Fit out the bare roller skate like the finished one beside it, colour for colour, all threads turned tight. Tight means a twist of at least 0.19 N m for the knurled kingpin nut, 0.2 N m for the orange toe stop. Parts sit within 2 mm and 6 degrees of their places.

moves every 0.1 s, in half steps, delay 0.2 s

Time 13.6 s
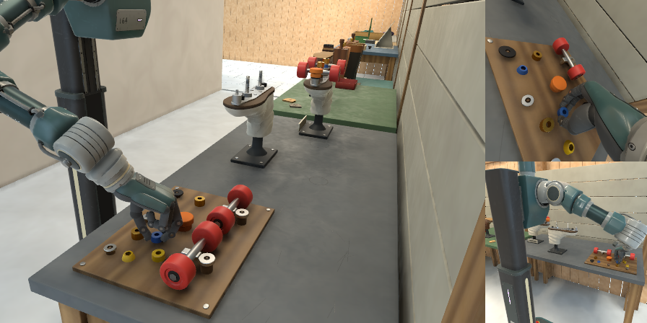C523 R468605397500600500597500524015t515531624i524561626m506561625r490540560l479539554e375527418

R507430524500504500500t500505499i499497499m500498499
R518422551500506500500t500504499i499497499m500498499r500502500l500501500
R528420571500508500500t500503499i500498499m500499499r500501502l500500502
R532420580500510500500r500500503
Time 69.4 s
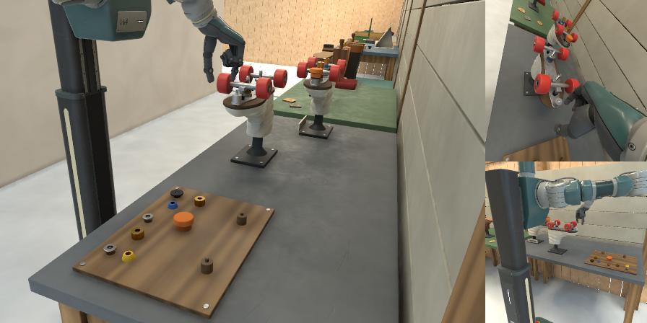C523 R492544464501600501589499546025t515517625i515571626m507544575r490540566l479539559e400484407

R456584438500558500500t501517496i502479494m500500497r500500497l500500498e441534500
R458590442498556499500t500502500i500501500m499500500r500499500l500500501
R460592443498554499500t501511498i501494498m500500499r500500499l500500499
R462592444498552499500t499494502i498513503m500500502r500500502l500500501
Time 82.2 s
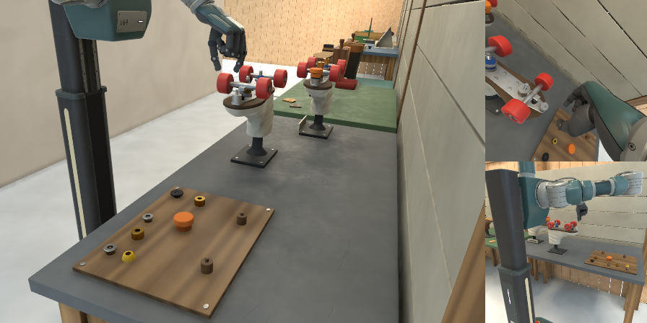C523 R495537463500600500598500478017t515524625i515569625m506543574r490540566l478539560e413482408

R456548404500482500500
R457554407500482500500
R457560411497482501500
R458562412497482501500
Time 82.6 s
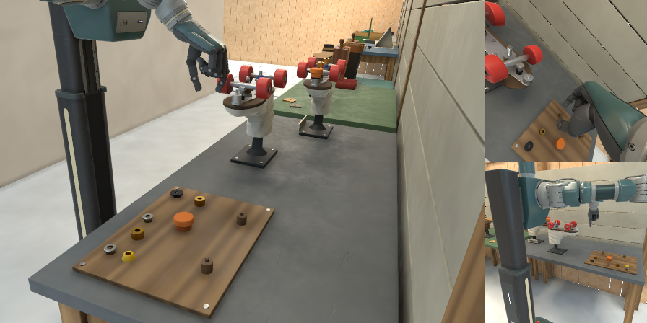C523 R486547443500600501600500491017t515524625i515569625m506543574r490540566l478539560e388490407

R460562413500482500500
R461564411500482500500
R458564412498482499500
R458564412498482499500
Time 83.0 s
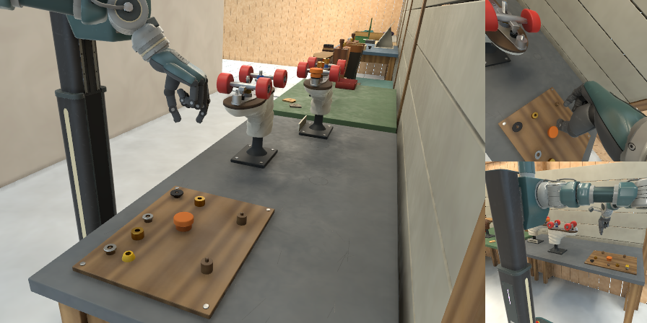C523 R477559425500600501600500504017t515524625i515569625m506543574r490540566l478539560e374493410

R458564412498482499500
R460562413497482501500
R460562413497482501500
R460562413498482499500
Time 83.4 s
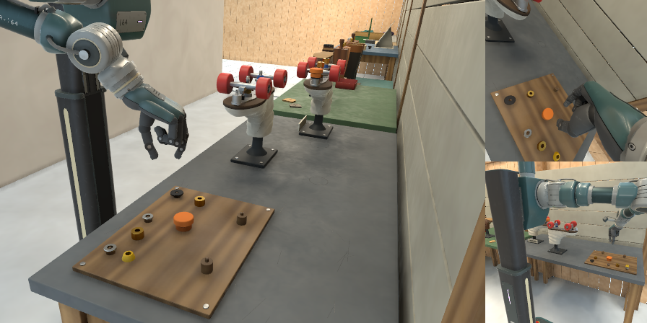C523 R469573407500600500599500516017t515524625i515569625m506543574r490540566l478539560e370494411

R459562415498482499500
R461560420498482499500
R468556436500484500500
R480550457498490499500
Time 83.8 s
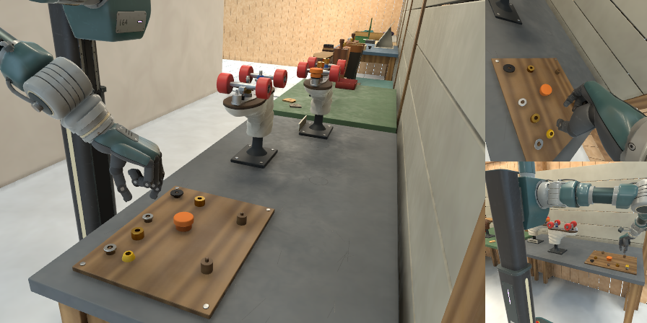C523 R460586390500600500596500528017t515524625i515569625m506543574r490540566l478539560e374495410

R491540479
R496526495
R499512502
R498504504
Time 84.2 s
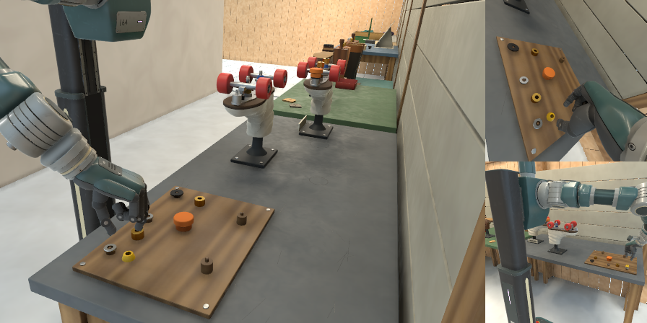C523 R458594383500600500595500532017t515524625i515569625m506543574r490540566l478539560e380497408

hold
R498498504500498500500
hold
hold
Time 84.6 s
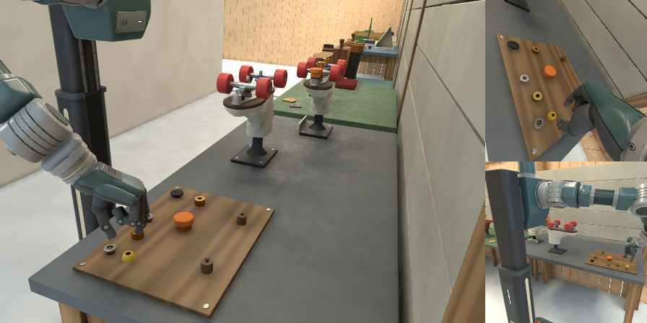C523 R457595383500600500595500532017t515524625i515569625m506543574r490540566l478539560e380498408

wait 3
R500512504
R500526504
R500536504
R500538504
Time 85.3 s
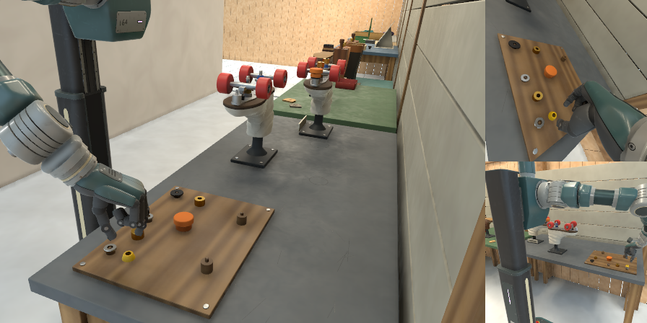C523 R457598383500600500595500533017t515524625i515569625m506543574r490540566l478539560e382499408

R500536504
R500530504
R499522502
R499514502e505516503
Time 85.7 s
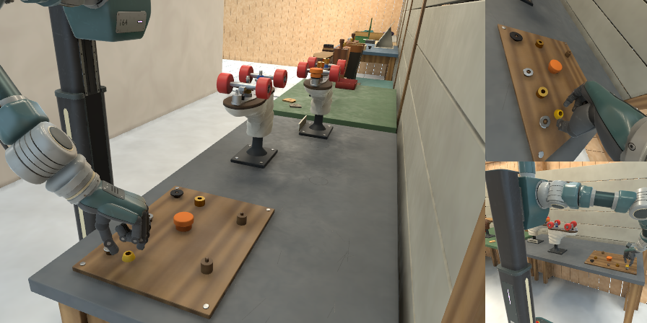C523 R458605384500600500595500533017t515524625i515569625m506543574r490540566l478539560e386502408

Re498514504
R498500504
hold
hold
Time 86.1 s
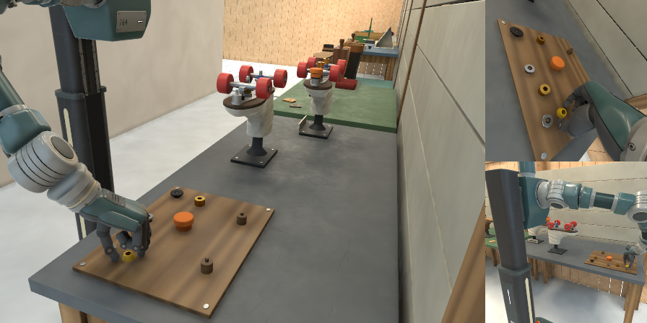C523 R457608384500600500595500533017t515524625i515569625m506543574r490540566l478539560e386504408

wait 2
Rt500506500i500495500
hold
Ri500495500
Rt500505500i500494500
Rt500504500i500494500
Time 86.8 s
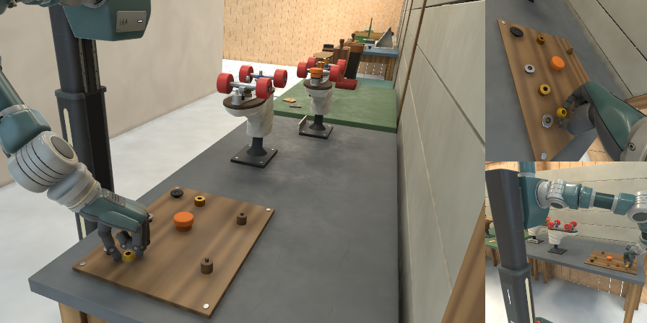C523 R458608384500600500595500533009t515530625i515565626m506543574r490540566l478539560e386504408

Rt500505500i500494500
Rt501503499i501496499
Rt501508497i501493497m500500498r500500498l500500499
Rt501512496i502489496m501500497r500500497l501500497
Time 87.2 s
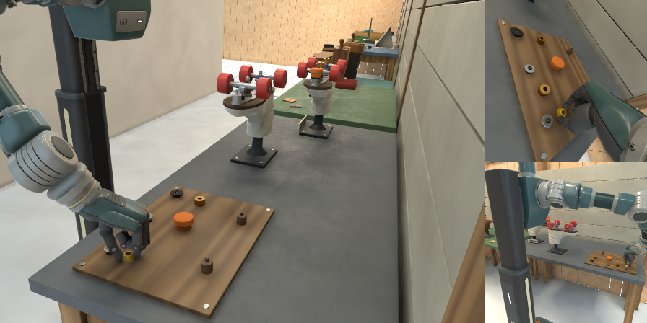C523 R458607384500600500595500533006t515531625i515562626m506543574r490540566l478539560e386504408

hold
R500494504i502489497m500500497r500500497l501501497
R498490504m500500497r500500497l501501497
R499482502m500500497
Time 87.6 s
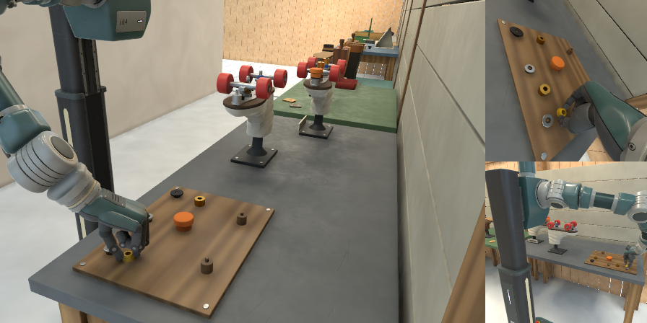C523 R458607384500600500595500533004t515532624i516561625m507544571r490540563l479539557e386504408

R499476502m500500497r500500497l500500498
R500462504500502500500
R502444510i501489496m500500497r500501497l500500498
R510428524500504500500
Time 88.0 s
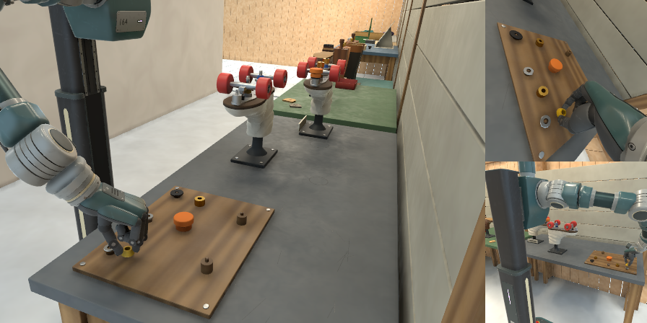C523 R458603384500600500595500532005t515532624i516560626m507544567r490540559l479540554e384502408

R522418548500506500500m500500497l500501498
R530416568500510500500t501512497m500500497r499501498
R533416579500510500500
R535418580502512501500
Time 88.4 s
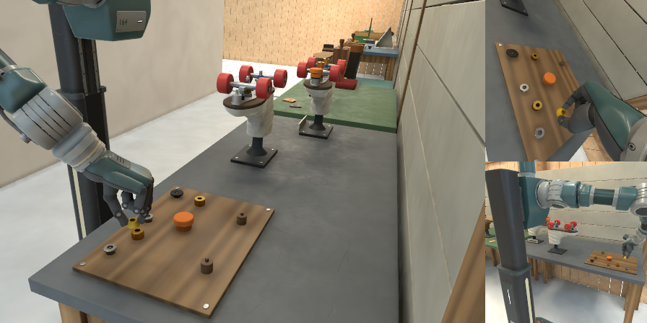C523 R462588391500600500596500528005t515532624i516560625m507544564r490541557l479541552e375496410

R537418581502512501500t501512496m500501499r500501499l500501499
R537418581500512500500
R535418580500512500500
R535418580502512501500
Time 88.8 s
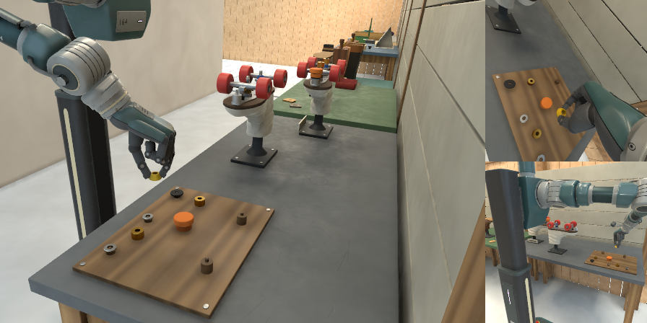C523 R469572407500600500598500521005t515533624i515561625m507545562r490542556l478542551e371493411

R535420580502512501500
R537420581502512501500
R535420580500512500500
R536420582500512500500
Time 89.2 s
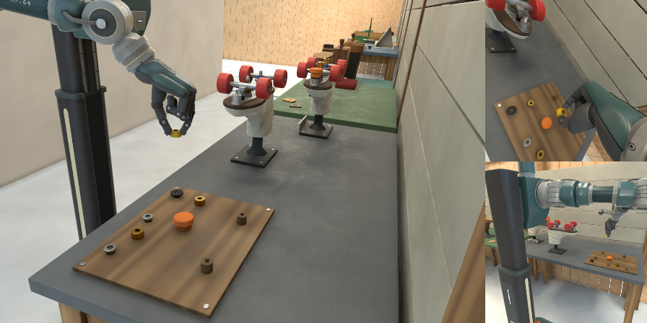C523 R477555422500600500599501513005t515533624i515561625m507545562r490543556l478542551e372493410

R536420582500512500500
R536426585502512501500
R539434589502512501500
R542444595502514501500
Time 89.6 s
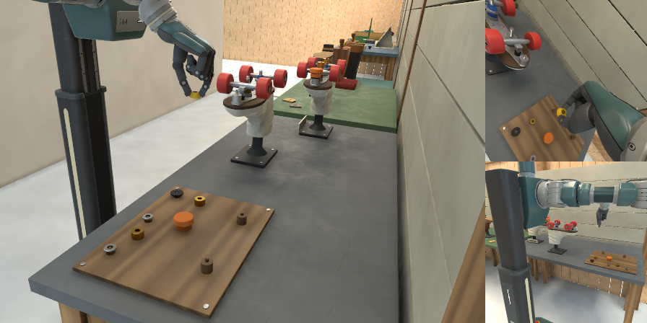C523 R484540438500600499600500504005t515533624i515561625m507545562r490543556l478542551e383493408

R546454601501514498500
R546468606500516500500
R548482607500516500500
R548494609500516500500e630472528
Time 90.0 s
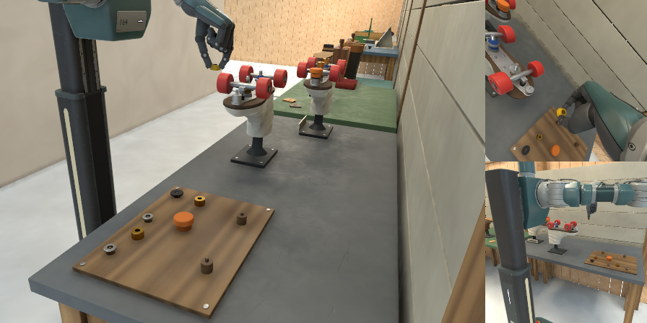C523 R494530457500600500600500494005t515533624i515561625m507545562r490543556l478542551e405492407

R548502609500516500500e628468536
R546504606500516500500e626478549
R545508603500514500500e621498558
R538514586500512500500e596500553
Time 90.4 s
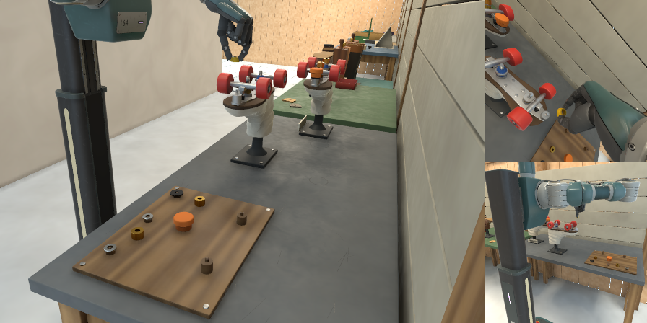C523 R504530478499600500599501483005t515533624i515561625m507545562r490543556l478542551e432487414

R527520564501510498500
R516520538501506498500
R504518518
R502512505
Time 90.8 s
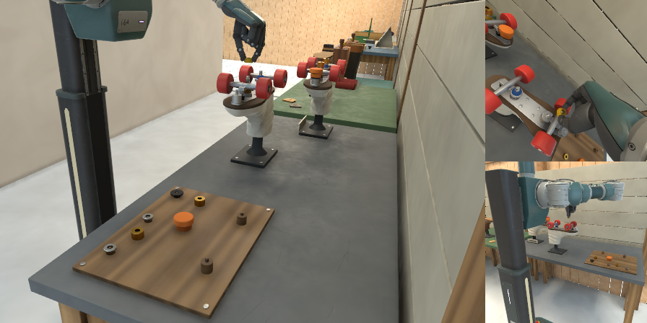C523 R511534491500600500597500476005t515533624i515561625m507545562r490543556l478542551e448488423

R498506504
hold
hold
hold
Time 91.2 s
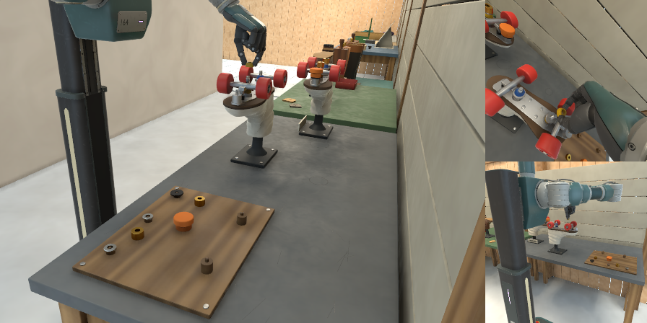C523 R511535492500600500597500476005t515533624i515561625m507545562r490543556l478542551e449489423

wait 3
R497510501497500501500
R496522503496500503500
R496528503
R496526503
R497518501t500511497
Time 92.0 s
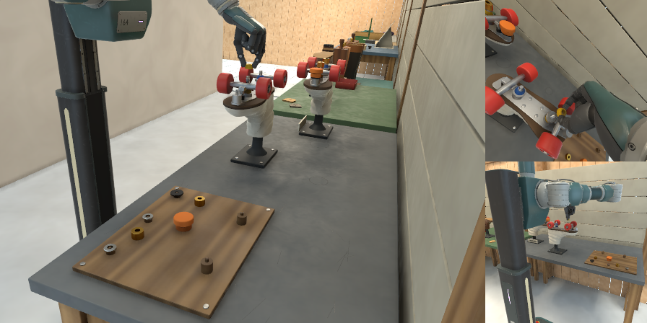C523 R510538492499600498597501477005t515533624i515561625m507545562r490543556l478542551e449491424

R498512504
R498508504
R498508504
hold
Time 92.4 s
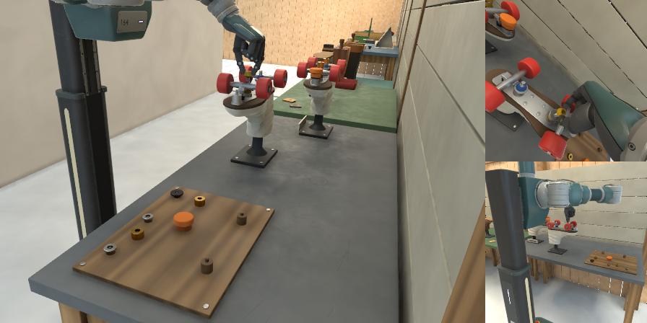C523 R510542492499600498597501477005t515533624i515561625m507545562r490543556l478542551e449492423

R499502502
hold
hold
R499512502
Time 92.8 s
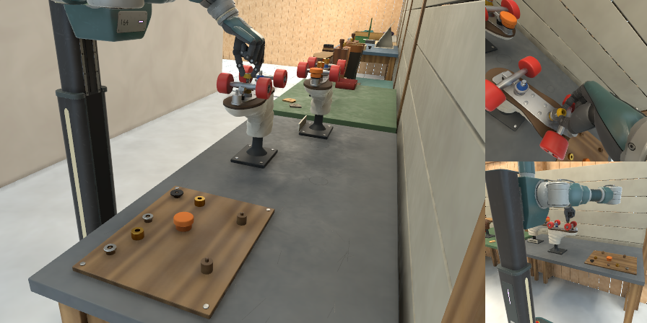C523 R510543492499600499597501477005t515533624i515560625m507545562r490543556l478542551e449493423

R499526502
R498528504
R499520502
R499510502
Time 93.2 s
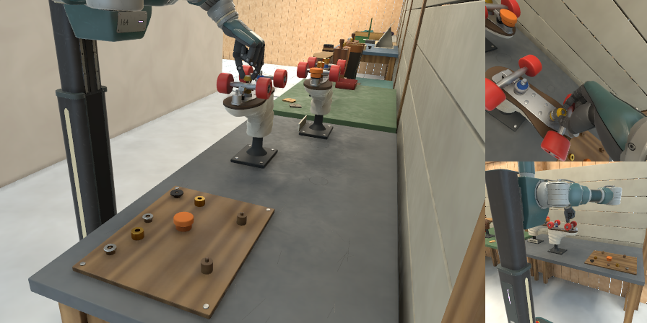C523 R510546492499600498597501476005t515532624i516560625m507545562r490543556l478542551e449495423

hold
hold
hold
Rt500508498i501492498
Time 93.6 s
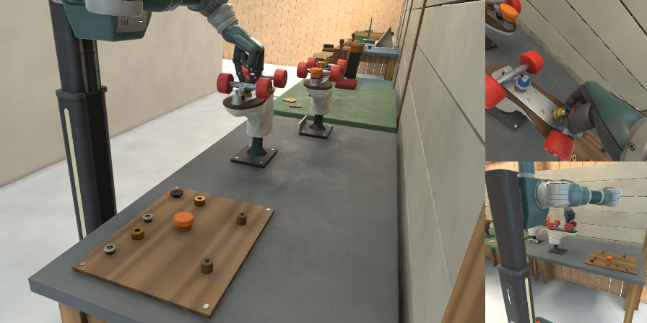C523 R510548492499600499597501477005t515532624i516560625m507545562r490543556l478542551e449496423

Rt500502499i500498499
Rt500499500i500501500
Rt500499500i500501500
Rt500498500i500502500
R498500504t500498500i500502500
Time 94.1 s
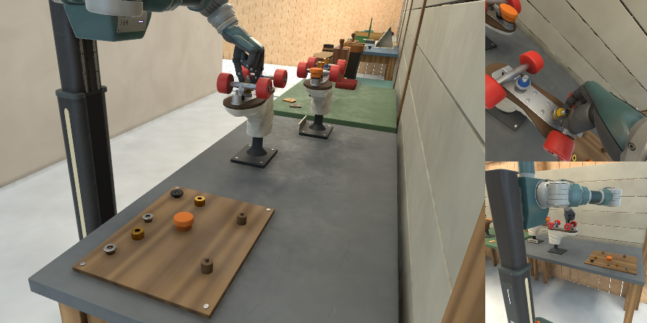C523 R510548491499600499597501477007t515531624i515562625m507545562r490543556l478542551e449496423

Rt500494500i500507500m500500502r500499502l500499501
Rt500495500m500499505r500499504l500499503
Rm500499509r500498508l501498506
Rm500498508r500499506l500499504
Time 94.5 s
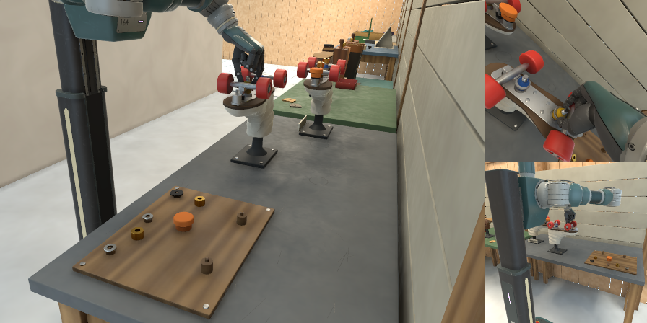C523 R510548491499600498597501476013t515527625i515566625m507545563r490542556l478541551e449496423

Rm499500506
Rr500500502l500500502
Rm500501502r500500502
Rr500500502
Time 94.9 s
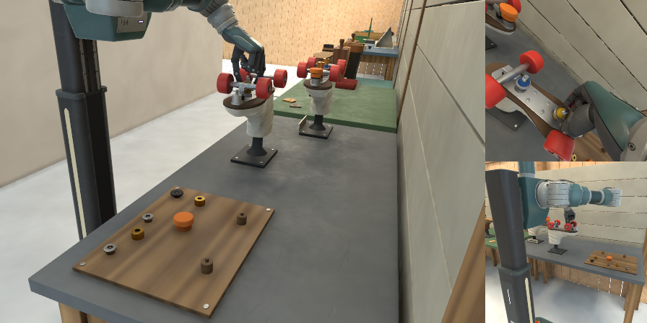C523 R510548491499600498597501476017t515525624i516570625m506543572r490541563l478540556e449496423

R499496502r500500502l501500502
R499488502e501486503
R498476504
R498466504l500499501
R498462504
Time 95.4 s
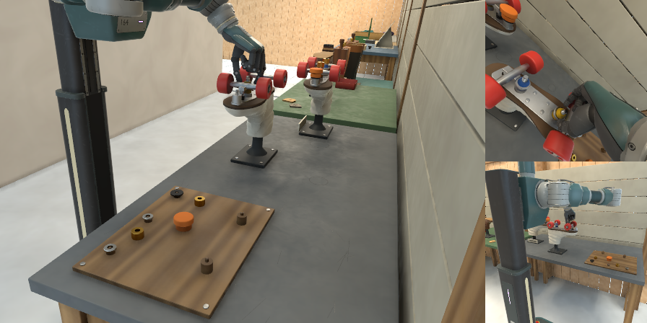C523 R510546491499600498597501476017t515524624i516570625m507544574r490540566l479540559e449494423

R499466502
R498474504
hold
hold
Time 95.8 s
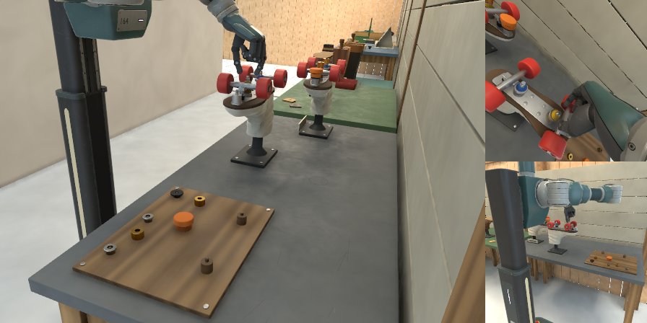C523 R510540491499600498597501477017t515524624i516570625m507544574r490540566l478539560e449491423

hold
R499500502
hold
Rt500499501i500502501m500500502
Rt500491502i501511502m499500513
Rt500478502i504524502m498516537
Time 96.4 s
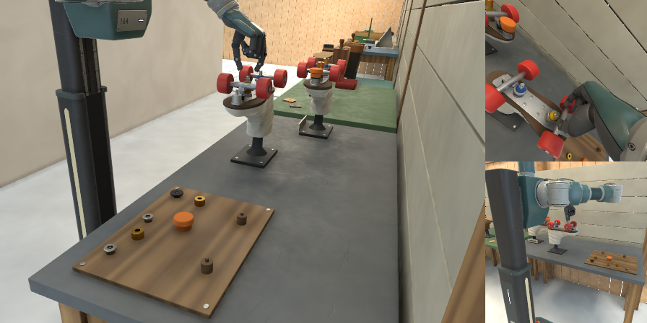C523 R510539491499600498597501476018t514524625i516570626m507544574r490540566l478539560e449490423

Rt501469499i504527499m498541547
Rt501472496i506524496m500559536
Ri505514496
Rt500493498i504507498m502527502
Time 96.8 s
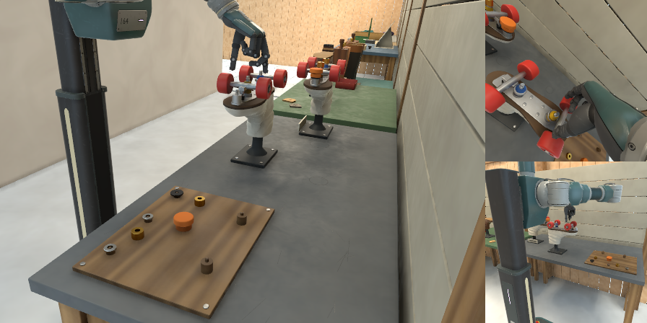C523 R510539491499600498597501476079t515495625i520598626m504579623r490540566l478539560e449490423

hold
hold
hold
R497498501i500499501
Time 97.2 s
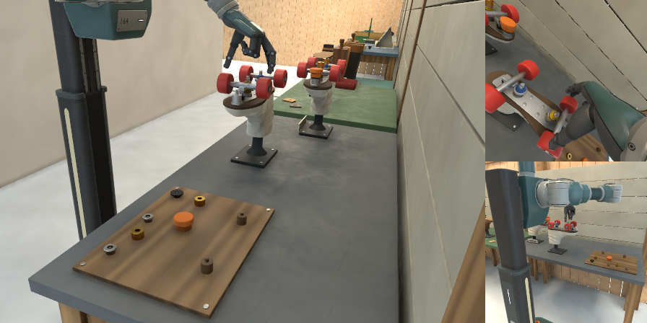C523 R510539491499600498597501476096t515488623i524606624m506606625r490540566l478539560e449490423

R488498489500504500500t500505501i500490501m500494500
R478498473500508500500t500511501i500484501m500489500
R464498449500512500500t500511501m500488500
R451496431500516500500t500513500i500489500m500488500
R440494416500518500500t500512500i500488500m500488500e408494451
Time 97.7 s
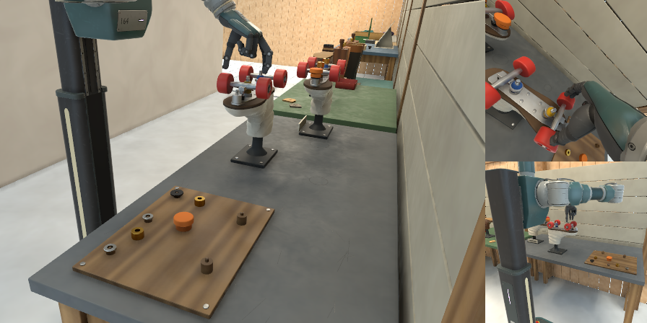C523 R506538486499600499596501472081t515497624i524591625m506596625r490540566l478539560e444491420

R436494412498520499500t500512500i500487500m500488500e396494449
R435494409498520499500t500513500i500488500m500488500e387496456
R433494408500520500500t500511500i500489500m500488500
R434494406500520500500t500510500i500495500m500488500
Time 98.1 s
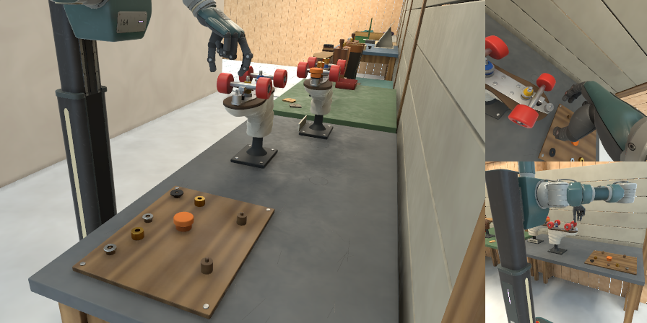C523 R494537468499600499591500459052t515512624i524577625m506582626r490540566l478539560e424490410

R434494406500520500500t500508500i500496500m500495500
R436494407500520500500t500503500m500496500
R435494409500522500500t500503500
R434494406500522500500t500502499i500498499m500496499
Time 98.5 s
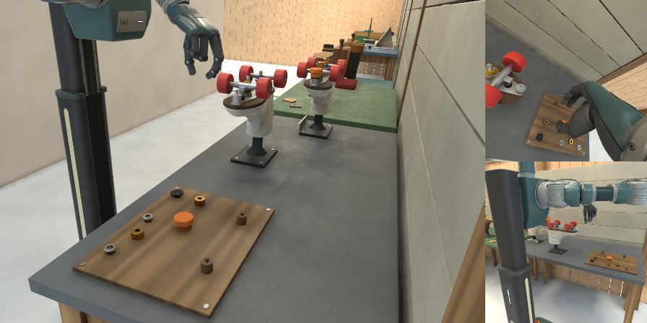C523 R481536449500600500585500447034t515522624i524570625m506572626r490540566l478539560e398491406

R434494406500520500500t500501500i499500500m500499500
R434496406500520500500t500501500i500501500
R437500410498520499500
R445526421498518499500
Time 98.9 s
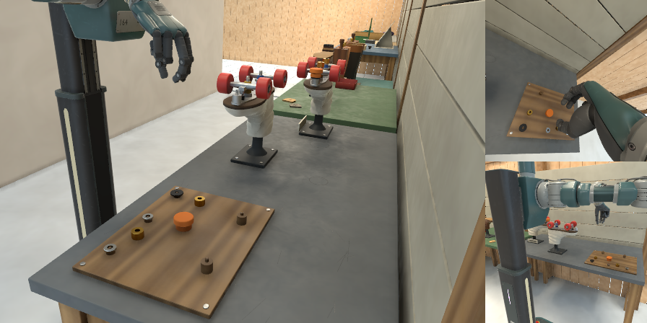C523 R467535430500600500576500435031t515523624i523569625m506569625r490540566l478539560e373492410

R456558438498514499500
R473590465496508498500e462504516
R490606488
R499614502496500498500
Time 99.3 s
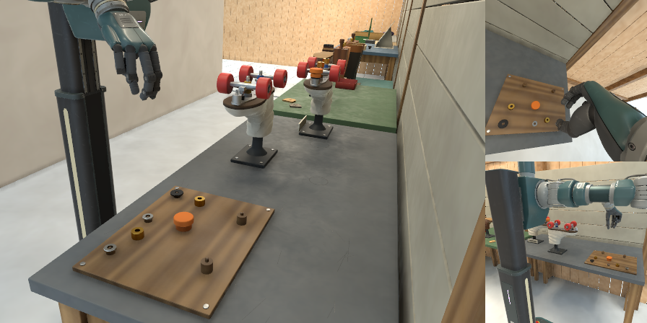C523 R458546416500600499569499428031t515524624i524570625m506570625r490540566l478539560e359491416

R503614504497500496500
R501614503497500496500
R501614503497500496500
R499610502
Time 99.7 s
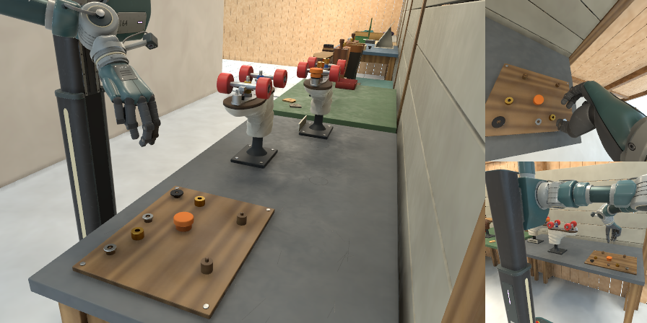C523 R458569416502600498569497428031t515524624i524570625m506570625r490540566l478539560e364493414

R498602504496500498500
R499582502e546518486
R498560504e540514489
R499536502
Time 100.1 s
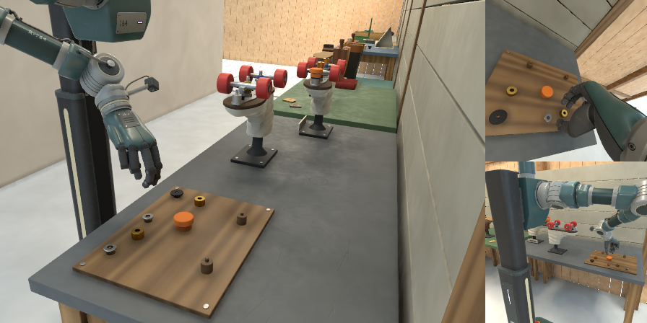C523 R458590416503600496569495428031t515524624i524570625m506570625r490540566l478539560e374497410

R499520502
R499508502
hold
hold
